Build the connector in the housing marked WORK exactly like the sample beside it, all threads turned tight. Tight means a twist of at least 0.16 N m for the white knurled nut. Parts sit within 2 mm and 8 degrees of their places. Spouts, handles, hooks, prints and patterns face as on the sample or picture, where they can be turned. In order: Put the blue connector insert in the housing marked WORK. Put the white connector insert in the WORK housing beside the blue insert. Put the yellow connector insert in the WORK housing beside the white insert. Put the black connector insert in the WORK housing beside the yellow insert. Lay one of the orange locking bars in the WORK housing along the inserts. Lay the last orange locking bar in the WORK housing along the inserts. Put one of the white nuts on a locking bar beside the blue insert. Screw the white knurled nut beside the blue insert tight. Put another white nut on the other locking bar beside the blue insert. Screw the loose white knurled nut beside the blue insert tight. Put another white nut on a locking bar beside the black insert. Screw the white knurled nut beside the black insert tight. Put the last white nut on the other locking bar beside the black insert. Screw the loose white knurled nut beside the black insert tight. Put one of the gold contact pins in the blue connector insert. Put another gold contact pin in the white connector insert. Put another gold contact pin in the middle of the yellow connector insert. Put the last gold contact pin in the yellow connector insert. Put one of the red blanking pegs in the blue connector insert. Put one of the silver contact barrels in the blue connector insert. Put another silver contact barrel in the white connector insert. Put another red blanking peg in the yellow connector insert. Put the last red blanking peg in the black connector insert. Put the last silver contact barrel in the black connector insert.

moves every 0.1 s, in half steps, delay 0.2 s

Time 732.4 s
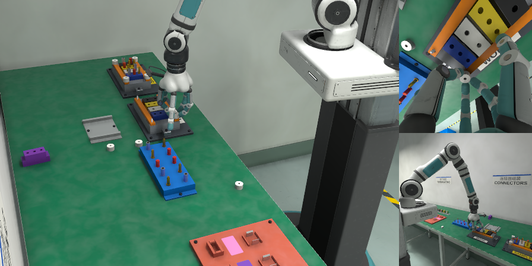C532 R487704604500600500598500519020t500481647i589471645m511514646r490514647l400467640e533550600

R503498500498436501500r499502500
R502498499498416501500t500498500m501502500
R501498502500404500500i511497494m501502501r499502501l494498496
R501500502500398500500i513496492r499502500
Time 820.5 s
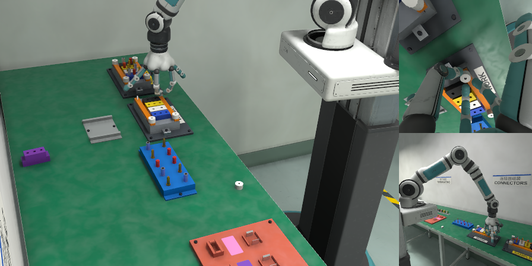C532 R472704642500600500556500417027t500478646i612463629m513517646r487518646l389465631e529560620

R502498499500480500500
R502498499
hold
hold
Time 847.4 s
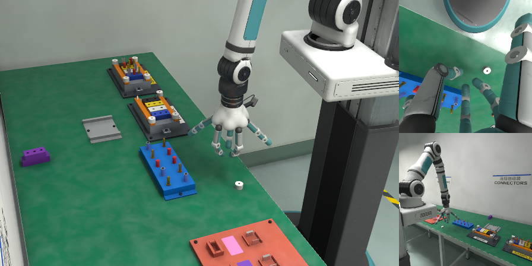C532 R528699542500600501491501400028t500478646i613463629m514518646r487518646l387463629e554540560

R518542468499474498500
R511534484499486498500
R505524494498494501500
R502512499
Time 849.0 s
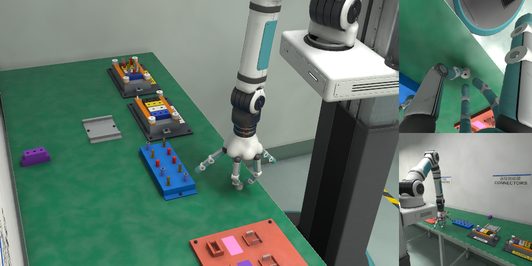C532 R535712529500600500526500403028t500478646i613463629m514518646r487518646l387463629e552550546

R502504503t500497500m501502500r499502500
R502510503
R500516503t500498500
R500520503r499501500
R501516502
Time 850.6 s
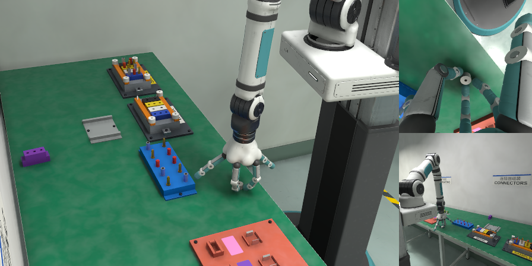C532 R535717529500600500526500403025t500480647i613463629m513517647r488517647l387463629e549554544

Rt500510494i496502504m495493495r505492495l505501504
Rt500513494i493502506m493491495r507490495l506502505
Rt500511495r507491495l506502505
R501496502i494502505l506502505
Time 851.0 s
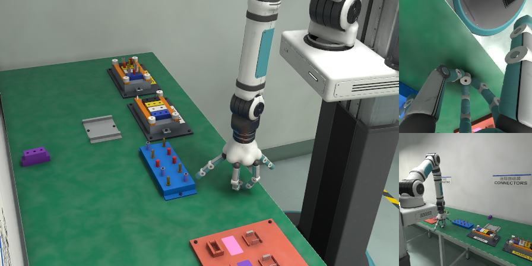C532 R535717529500600500526500403018t500484645i611464631m511514645r490514646l390464631e549554544

R501492502i494502505l506502505
R498478507t500510494i494502505l506502504
R491460517500498500500l506502504
R477442533500496500500l506502504
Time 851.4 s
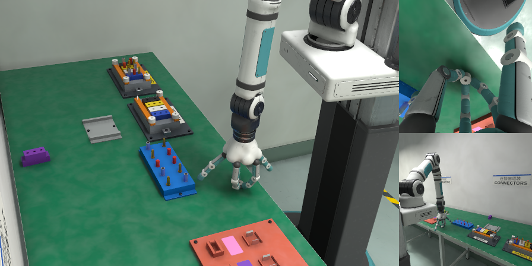C532 R535716529500600500526500403018t500484646i603466638m510514646r490514646l397467637e550554544

R463434554499494498500r507492494l507502504
R448438573500490500500l507502504
R436452587500488500500m493492495l507502504
R429470595500486500500
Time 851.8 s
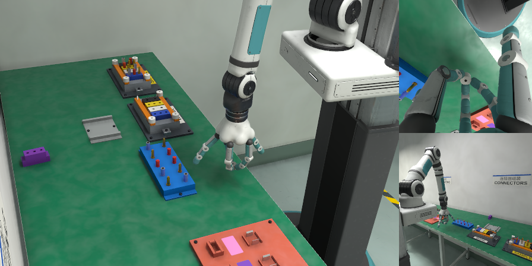C532 R528704538500600500530500405018t500484645i600468640m510514646r490514646l405469642e551545555

R427486599501486502500
R425496600503486500500
R425500600503486500500
R425500600501486502500
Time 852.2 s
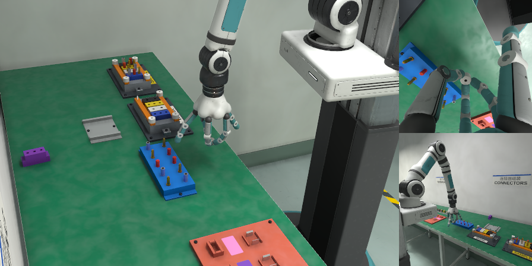C532 R512698558500600499539499408018t500484645i600468640m510514646r490514646l410471645e547540571

R425500600501486502500
R427500602501486502500
R427500602501486502500
R425500600501488502500
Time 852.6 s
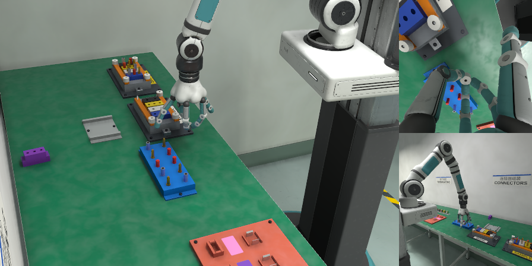C532 R496698580500600500549500413018t500484645i600468640m510514646r490514646l410471645e540543584

R425500600502488499500
R427498599502486499500
R426498597501486502500
R427498596501486502500
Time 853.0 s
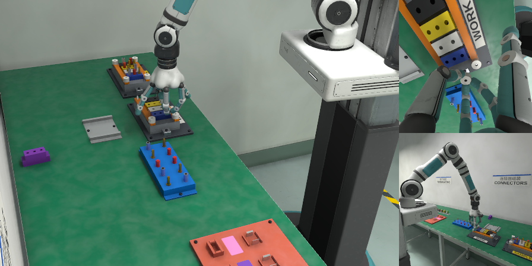C532 R479698602501600500557499418018t500484645i600468640m510514646r490514646l410471645e534549597

R431498594501486502500
R437498586501488502500
R448498573501490502500m492493495r508493495l501500500
R460498556501494502500
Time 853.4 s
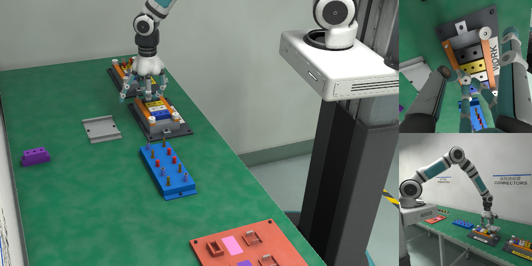C532 R462698623501600500566499425018t500484645i600468640m510514646r490514646l410471645e528557608

R472498539501496502500
R483502523
R493508510501498502500
R498510504
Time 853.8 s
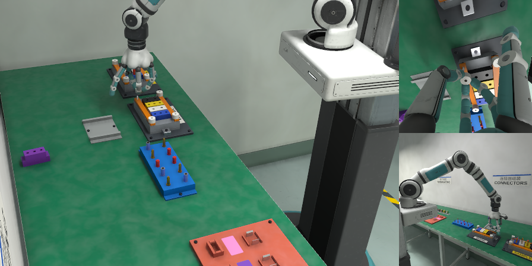C532 R454698634500600500570500428018t500484645i600468640m510514646r490514646l411471645e525564614

R502508499
R502504499
hold
hold
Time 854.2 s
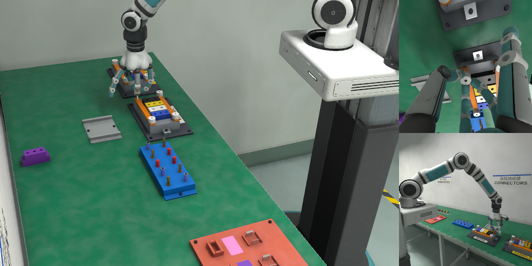C532 R453701635500600500570500429018t500484645i600468640m510514646r490514646l411471645e524567615

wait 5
R503498498
hold
hold
hold
R502500499
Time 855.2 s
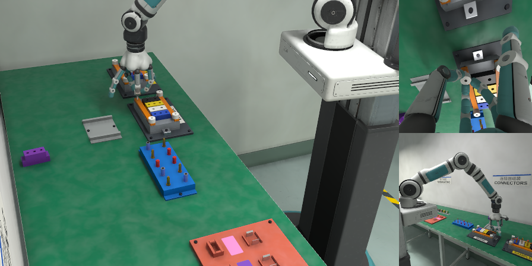C532 R453701634500600500570500429018t500484645i600468640m510514646r490514646l411471645e524567615

R502502499
R502506499
R502510499
R502510499
R502508499
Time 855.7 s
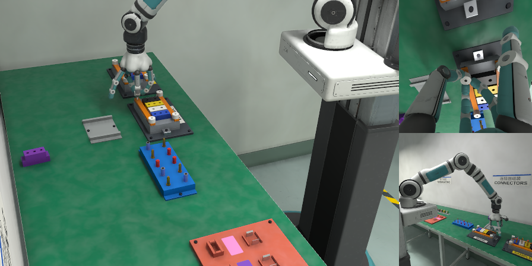C532 R453702634500600500570500429018t500484645i600468640m510514646r490514646l411471645e523567615

R503508500t500509495m492492494r508492494
hold
hold
hold
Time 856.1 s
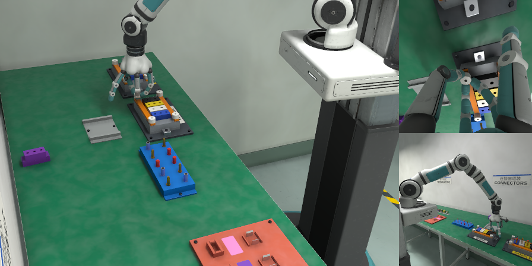C532 R453704634500600500570500429018t500484645i600468640m510514646r490514646l411471645e522569615

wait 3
R502498499500496500500t500505498m496496497r504496497
R504498499500494500500t500501500m500499500r500499500
R504498499500492500500t500499500m500501500r500501500
R503498500500492500500m500501500r500501500
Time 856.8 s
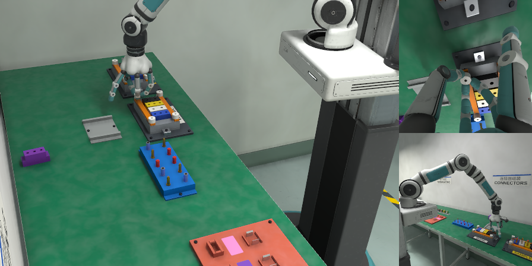C532 R453704634500600500571500429018t500484645i600468640m510514646r490514646l411471645e522569615

R503498500500488500500t500500499m500501500r500501500
R503498500500484500500t500499499m501501499r499501499
R502498499500472500500m501502499r499502499
R502498499500462500500t500499500
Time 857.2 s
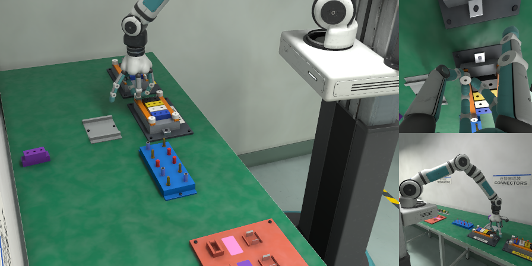C532 R453704634500600500576500435021t500482646i600468640m511515646r489515646l411471645e522569615

R502498499500474500500t500499500i502499499m500501500r499502500l497499499
Rm500500501
Ri503499498l495498497
hold
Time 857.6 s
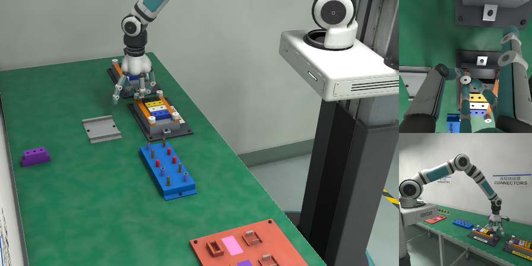C532 R453704634500600500588500452024t500481645i600467640m512517645r488517645l411471645e522569615

Rt500499501i512496490m500500501r500500501l479494485
R503498500500502500500t500503501m498497501r502497501l480494486
R503498500498506501500
R503498500498514501500t500504500m497495500r503496500
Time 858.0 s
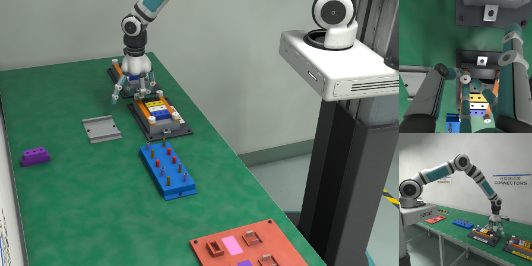C532 R453704634500600500588500452026t500480646i604466637m512517646r488518646l403468641e522569615

R503498500500522500500t500499500m497495500r503496500
R502498499500542500500t500501499m499498499r500499500
R502498499500566500500t500506497m497496497r502497498l501500501
R502498499500586500500t500511495i497501503m495495495r503494496l504501504
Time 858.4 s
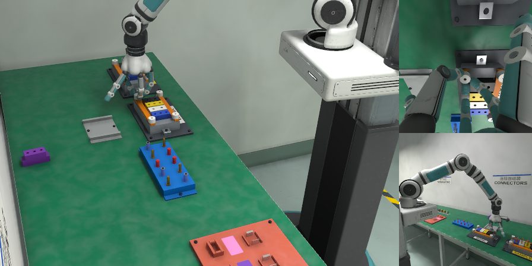C532 R453704634500600500582500443020t500481647i612463630m510514648r490514647l387463629e522569615

R502498499500596500500t500512494i493502506m493493494r505492495l507502506
R503498500500602500500i492503507l507503506
R503496500500604500500i493502506l506502505
R503496500500604500500i494502505l506502505
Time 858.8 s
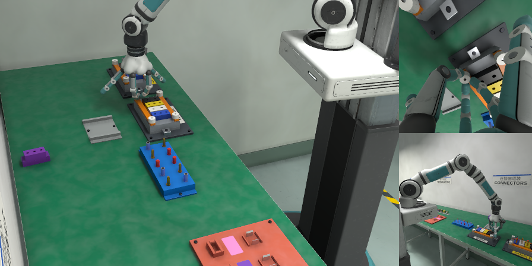C532 R453704634500600500535500406017t500483646i610464632m510513646r491514646l390464632e522569615

R503496500500604500500i495502504l506502505
R503496500500604500500l506502504
R503496500500604500500m495492495r505491495l503501502
R503496500500602500500
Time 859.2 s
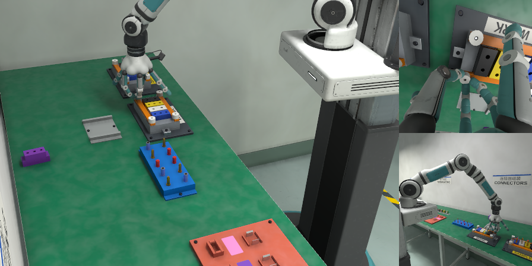C532 R453704634500600500458500409017t500483646i602467638m509513646r490514646l397467638e522569615

R503496500500602500500l503501502
R503496500500604500500
R503496500500604500500
R503496500500604500500
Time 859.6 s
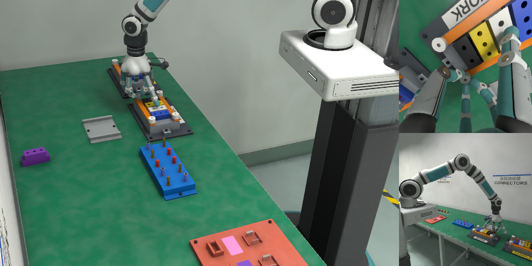C532 R453704634500600500406500465017t500484646i600468640m510513646r491514646l401468640e522569615

R504496499500604500500
R504496499500604500500
R504496499498604501500
R504496499498604501500i499500500m492492495r503490495
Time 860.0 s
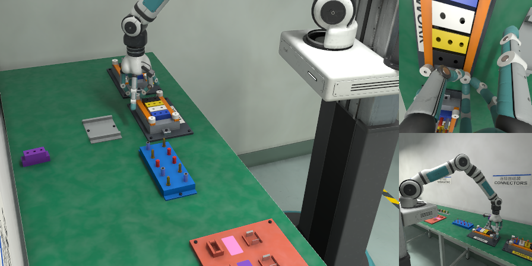C532 R453704634500600500410500543017t500484646i600468640m510513647r491514646l404469642e522569615

R504496499499604498500
R504496499499604498500
R504496499500602500500t500509495i496501502
R504496499500602500500i495502503
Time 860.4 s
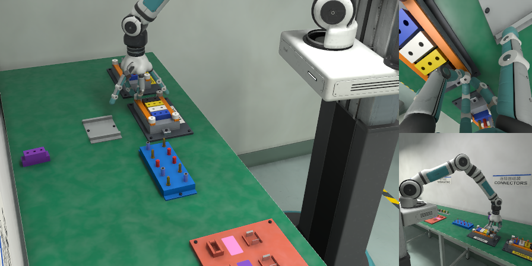C532 R453704634500600500467500594017t500484646i599468641m510514647r491514646l404469642e522569615

R504496499500604500500i494502503
R504496499500604500500
R503496498500604500500i496501502m493493495
R503496498500604500500i496501502
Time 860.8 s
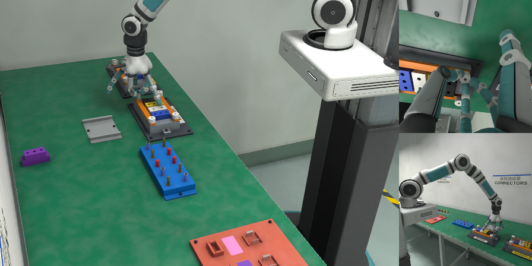C532 R453704635500600500543500590017t500483646i594469643m510513647r491514646l404469642e522569615

R503496498500604500500
R503496498500592500500
R503496498500574500500
R503496498500548500500
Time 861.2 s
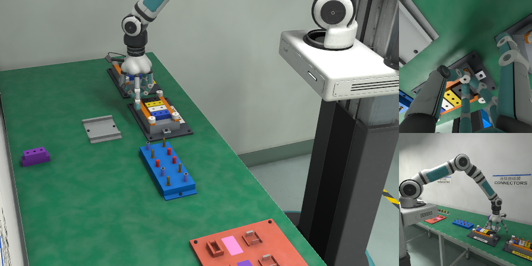C532 R453704635500600500595500532017t500483646i590471645m509513647r490513646l404469642e522569615

R503496498500520500500
hold
hold
R502494499500496500500t500507497m496495497r503494497
